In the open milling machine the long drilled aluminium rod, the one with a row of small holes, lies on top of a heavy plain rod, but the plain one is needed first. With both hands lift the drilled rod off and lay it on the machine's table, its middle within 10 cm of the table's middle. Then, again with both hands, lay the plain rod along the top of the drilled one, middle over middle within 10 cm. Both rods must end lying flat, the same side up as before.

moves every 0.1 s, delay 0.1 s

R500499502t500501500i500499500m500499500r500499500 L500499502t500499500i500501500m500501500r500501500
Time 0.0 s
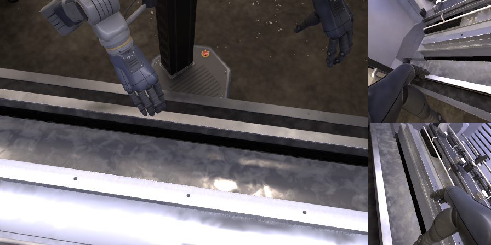C568 R478682345500600500560500420096t515488623i521606624m504606625r487607622l472604602e420683403 L580670369500600500440500580096t515512623i521394624m504394625r487393622l472396602e612644448

R501499501t500509501i500491501m500491500r500491500l500493504 L500500502t500491501i500509501m500509500r500509500l500507504
R502499499500501499500t500511501i500487501m500488500r500488500l500491505 L500500502499501499500t500489501i500513501m500512500r500512500l500509505
R504498493500502498500t500508501i500493501m500488500r500488500l501491504 L499502501499503498500t500492501i500507501m500512500r500512500l501509504
R508497486500503496500t500506500i500495500m500495500r500495500l501496502 L498506501499505497500t500494500i500505500m500505500r500505500l501504502
R512498476500506494500t500503500i500499500m500501500r500497500l500498501 L496510501498507495500t500494501m500501500r500503500l500502501
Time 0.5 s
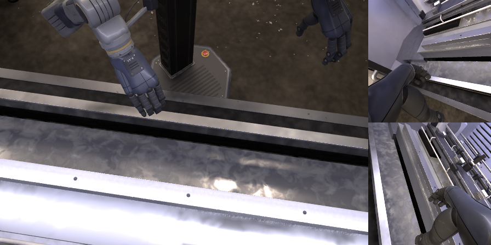C568 R480681341504600501558498418080t515499624i521595626m504593625r488594622l473595607e422683400 L579672369503600499444502583080t515501624i521405626m504407625r488406622l473405607e613645449

R514502467500508492500t500513501i500493500m500499500 L495513500497510493500t500483501i500509501m500502500r500501500
R514507461500509490500t500502500i500501500m500499500e513505486 L494515500496512492500t500494500i500502500
R511512459500509489500t500512500i500495500m500495500 L493515500496512492500t500503499i500499500m500501500
R507518459500509490500t500495500i500501500m500498500 L493515500496513491500
R504523460500509490500 L493516500496513491500
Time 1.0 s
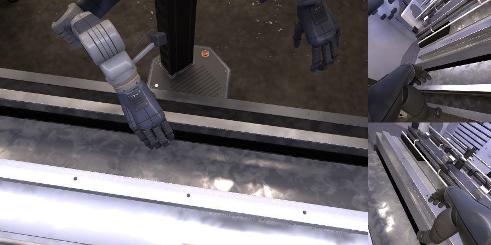C568 R487687319521598500543491410066t515509625i521589626m504591625r488592622l472594608e430687393 L576680367517598490465515592073t515496624i521409626m504408625r488407622l472406607e615649450

R502526463500509490500t500493500 L493516500496513491500e504504503
R499527466499508491500i500501500 L494516500496513491500
R498525472499506494500 L494516501496513491500
R497520480500505495500 L493517501496513492500
R498513488e504504499 L494516501496512492500
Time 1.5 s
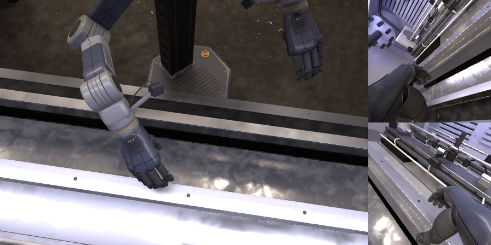C568 R488700301536593498529487405074t515502625i521591626m504591625r488592622l472594608e436694391 L573689366530593477493526596075t515498624i521408626m504408625r488407622l472406607e618652452

R499506495499502499500e501501500 L494515501496512492500
R499501499 L495513501497510493500
L496510501498508494500
L498506500498505496500
L499503501499503499500
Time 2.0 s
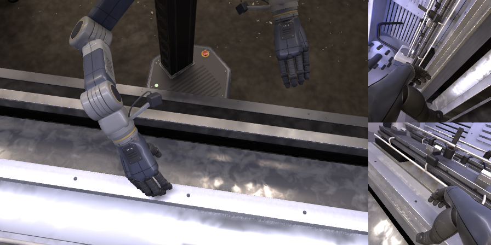C568 R487702299536593497527486405074t515502625i521591626m504591625r488592622l472594608e437694391 L571696365537587467512531594075t515498624i521408626m504408625r488407622l472406608e620655453

hold
L501499502500500500500
hold
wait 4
R501498503 L500499503
hold
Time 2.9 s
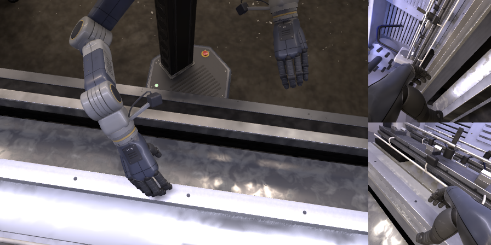C568 R487702299536593497527486405074t515502625i521591626m504591625r488592622l472594608e437694391 L570696365536587467514531594075t515498624i521408626m504408625r488407622l472406607e620656454

hold
hold
R506499500500502499500t500501500m500499500r500499500l500499500
R513500497500505499500t500510500i500495500m500497500
R524503492500510500500t500502500i500499500m500499500
R532505488499515500500t500512500i500494500m500496500
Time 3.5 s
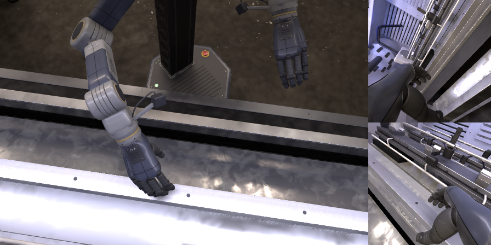C568 R491703298537593495521486403068t515507625i521589626m504590625r488592622l472593608e439695389 L570696365536587466514531594075t515498624i521408626m504408625r488407622l472406607e620656454

R534507488499517500500t500495500i500502500m500501500l501498501
R532509489500517500500e519498486 L501499502
R526510491500515500500t500492499l501499501
R520510493500513500500l500501500
R518513493500510500500
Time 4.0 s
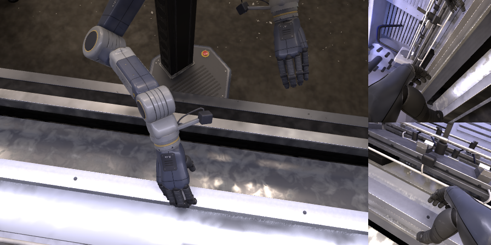C568 R508708290533593484492486401072t515503625i521590626m504590625r488592622l473592608e449695383 L571696365536587467513531594075t515498624i521408626m504408625r488407622l472406608e620656454

R517517493499506500500t500503500i500497500m500496500r500496500l500496501
R515522493t500506500m500495500r500495500l500496501
R511525494t500506500i500496500m500495500r500495500l500494501
R506519497t500505500i500496500m500495500r500495500l500495500
R502511500t500505500m500495500r500495500
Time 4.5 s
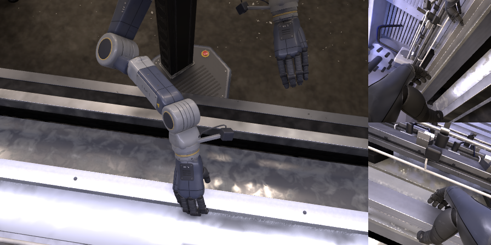C568 R515720286532593481484486402063t515508624i521587626m504585625r488587622l473586609e456699382 L571696365536587467514531594075t515498624i521408626m504408625r488407622l472406607e620655454

R500504501t500505500i500496500m500495500r500495500
Rt500504500i500496500m500495500r500495500l499502500
R500499502500501500500t500504500i500496500m500495500r500495500
Rt500504500i500496500m500500499r500495500
Rt500504500i500495500m500501500r500501500
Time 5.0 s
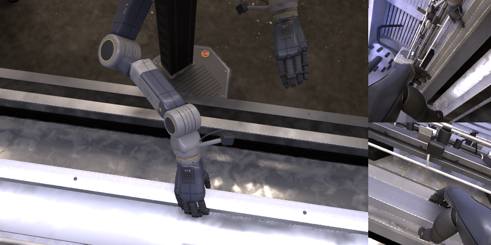C568 R516722285532593481484486402052t515514624i521581626m504580626r488580622l472587609e456699382 L571696365536587467514531594075t515498624i521408626m504408625r488407622l472406608e620655454

Rt500504500i500500499r500501500
Rt500504500
Ri500501500
Rt500505499i500496500m500498499r500499500l500499500
Rt501520496i500487499m500493499r500497500l500498500
Rt503535489i499478497m500489498r500495499l500497501
Rt504539486i499477496m500488498r500493499l500496501
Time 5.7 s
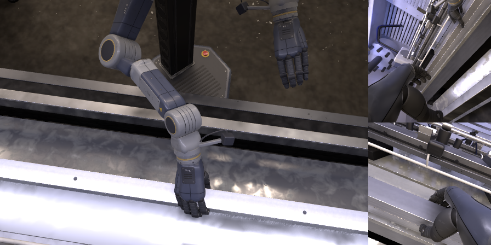C568 R516722285532593481484486402045t515520624i521580625m504580625r487580622l472586609e456699382 L571696365536587467514531594075t515498624i521408626m504408625r488407622l472406608e620655454

Rt504540485i499476495m500487497
R500499502500500500500i500476495l500497500
hold
Rr501493499
hold
Ri499475495l500497500
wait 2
R500498502
R500497502m501487497l500497500
R500496502e499496498
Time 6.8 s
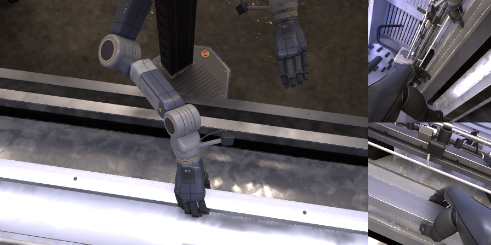C568 R515722285532593482485486402044t516521624i521580625m504580625r488580622l472582609e456699382 L571696365536587467514531594075t515498624i521408626m504408625r488407622l472406607e620656454

R500495503
R500493503
R500492503l500497501
hold
R501491503
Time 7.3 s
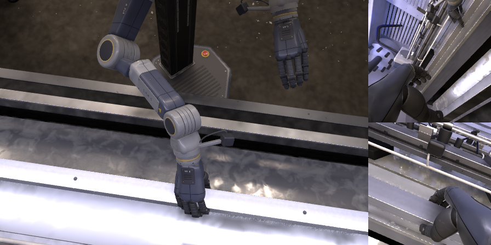C568 R515721285532593483485487402044t515520624i521579626m504579625r488580622l472581609e455698381 L571696365536587467514530594075t515498624i521408626m504408625r488407622l472406608e620655454

R501488505l500499500 L500499503
R501485507 L500500501
R501479515498499499500 L500500497
R502476525498498498500i500477495m500488497l500497500 L500501494
R503476539498498499500 L500502490
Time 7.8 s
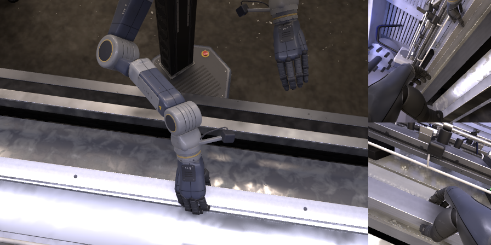C568 R516718289533593483486487402044t515520625i521579626m504579625r488579622l472581609e453699383 L571697362536587467513530594075t515498624i521408626m504408625r488407622l472406608e619656453

R504483548498497500500e487513516 L500503486e491501491
R504489552499496500500e487515519 L500503484
R503493553500496500500e489516521 L500503482
R502493552499496500500t505541484l500496500e490515521 L500504481
R501494550499496500500e491514521 L500504481
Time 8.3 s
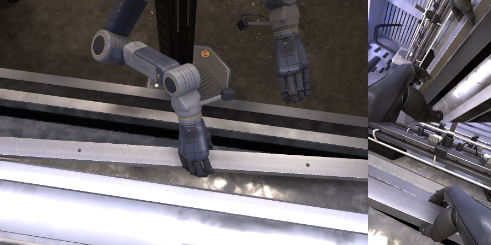C568 R518715315535592485492486401044t515519625i521578626m504579625r488579622l472580609e447709395 L571699352536587467513530594075t515498624i521408626m504408625r488407622l472406608e614657448

R500493545499496500500e493512519 L500504482
R500493539500497501500e495510515 L500504484
R500494530500498501500e497507510 L500503488
R499494521e496504506 L500501491
R499493513499499500500e497501503 L501500496
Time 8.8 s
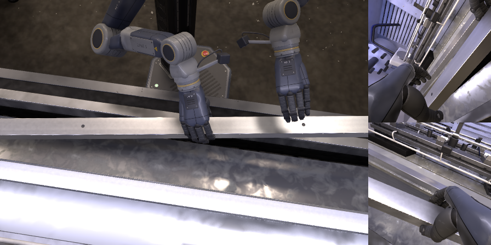C568 R519715335536592487499486401044t515519625i521578626m504578625r488579622l472579609e444715404 L571702342536587467513530594075t515498624i521408626m504408625r488407622l472406608e609659443

R499493507e499500500 L500499500
Re499499498
L500499503
hold
hold
hold
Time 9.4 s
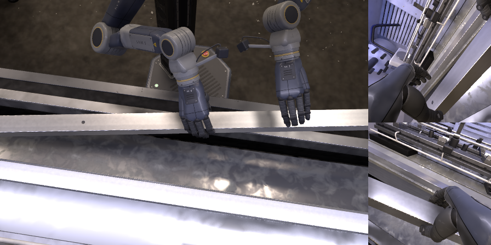C568 R519715336536592487500486401044t515519625i521578626m504578625r488578621l472579609e444715405 L571702340536587467514531594075t515498624i521408626m504408625r488407622l472406607e608659443

hold
R499494504 L500498504
hold
R499493504 L500498504
L500498504
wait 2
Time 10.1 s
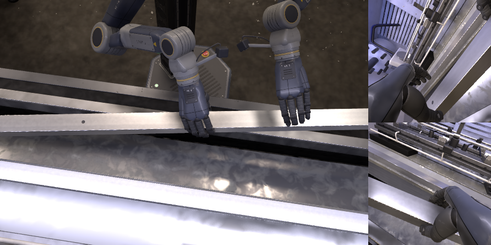C568 R519715337536592487500486401044t515519625i521578626m504578625r488578621l472579609e444715405 L571702341536587467513531594075t515498624i521408626m504408625r488407622l472406608e608659443

L502501502t500499500i500501500m500502500r500502500l500501500
L504504501
L506512500m500501500
L507519499t500495500i500503500m500504500r500504500l500507501
L505522498t500494500i500504500m500505500r500505500l500510502
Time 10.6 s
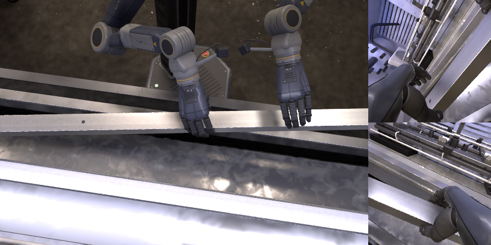C568 R519715337536592487500486401044t515519625i521578626m504578625r488578621l472579609e444715405 L573707340536587467514530594072t515497624i521409626m504410625r488410622l472409608e609663443

L502522499t500494500m500505500r500505500
L500516500t500494500i500504500m500505500r500505500l500507500
L500508502t500495500i500504500m500505500r500505500
L501502503t500495500i500504500m500505500r500505500l500504500
Lt500496500i500504500m500505500r500505500l500506500e498498498
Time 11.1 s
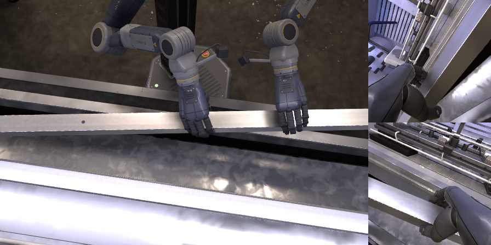C568 R519715337536592487500486401044t515519625i521578626m504578625r488578621l472579609e444715405 L574715338536587467514531594056t515488624i521415626m504418625r488417622l472420609e608667443

Rl500496500 L501499503t500496500i500504500m500505500r500505500l500506500
Lt500496500i500505500m499500500r500499500l500505500
Lt500501500i500505500m500499500l500505500
Lt500493500i500503500m500503500r500501500l500496500
Lt501476496i500511499m500508499r500503500
Lt503461489i500519497m500512497r500505499
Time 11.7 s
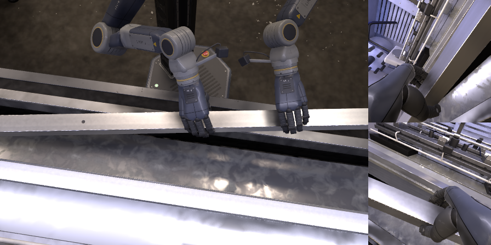C568 R519715337536592487500486401044t515519625i521578626m504578625r488578621l472579609e444715405 L574715338536587467514530594050t515485624i521419626m504420626r488419622l472426609e607667443

Lt504459486i499522495m500513496r500506499
R500493503499501500500 L500498503499500499500t504459485i499524495m501516496l501501500
Li499524495r500506499l501503500
hold
R500499503500500500500t504533490i499484497m500492498r500496500 Ll500502500
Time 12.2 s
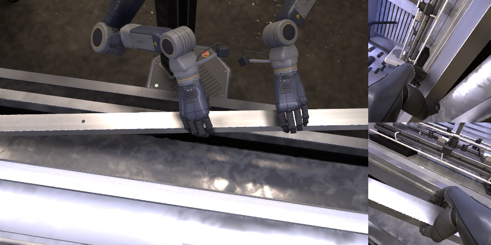C568 R519715337536592486499486401044t514519625i521577626m504578625r488578621l472579609e444715405 L574715338537587467514530594046t516482624i521420625m504421625r487420621l473424609e607667443

Rt501512498i500494499m500497499r500499500l500499500 L500497503
Rt500499500i500501500m500501500r500501500l500501500 L500494503
Rt500498500i501502500m500502500r500503500l500503500 L499492503
Rt501498499i500504500m500504500r500504500l500504500 L499490502
Rt501498499i500505500m500505500r500505500l500505500 L499489502t501459485r501505500
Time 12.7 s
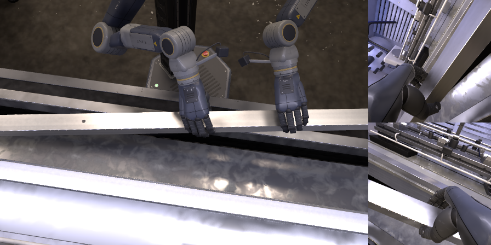C568 R519714337536592486499485401050t514514625i521578626m504579625r488580622l472580609e444715405 L574716338537587468514529595045t518481624i521421625m504422626r487422621l473425609e607667442

R499501503t501489499i500511500m500512500r500511500l500510500 L499488502
R496501503t501487500i500509500m500509500l501506501
R490500503t500493500i500504500m500504500r500505500e494498504 L500492503
R477499503501499502500t500500501r500499500l500501500e487497509 Lt500459484r500505499
R464499503502499504500t500503500l500501500e484496513
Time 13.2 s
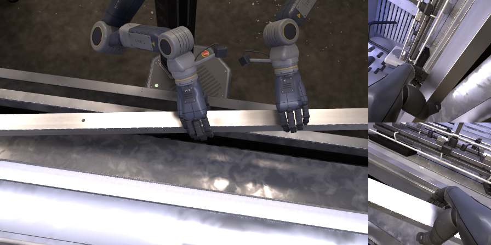C568 R516715337536592487500486401071t515503624i521588626m504589625r488590622l473589609e441715408 L574714338537587467514530594045t518482625i521422625m505423625r488422622l473425609e607666443

R456499502503499506500e481493513 L499490504
R452499502504499509500e480489509
R451499502504499512500e480485505 L499492503t499458484m500513496
R452499502505499513500e480483504
R452498502505499512500e481482504
